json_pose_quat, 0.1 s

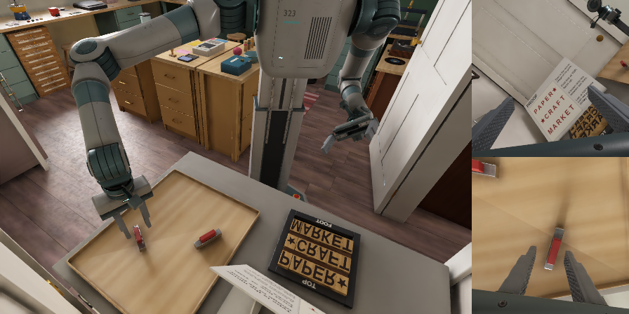R 568 -495 900, 0 0 -100, 61 -79 0, 49. L 360 127 1059, 83 -54 15, -32 -67 -67, 128. Base. Camera 968 -223 1530, -75 1 -66, 0 100 2
{"right": {"position": [0.568, -0.495, 0.900], "rotation": [0.000, -0.947, -0.323, 0.002], "gripper": 0.049}, "left": {"position": [0.360, 0.127, 1.059], "rotation": [0.061, -0.515, 0.402, -0.755], "gripper": 0.128}, "base": [0.000, 0.000, 0.000]}

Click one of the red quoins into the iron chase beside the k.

{"right": {"position": [0.568, -0.500, 0.899], "rotation": [-0.003, -0.947, -0.320, 0.001]}}
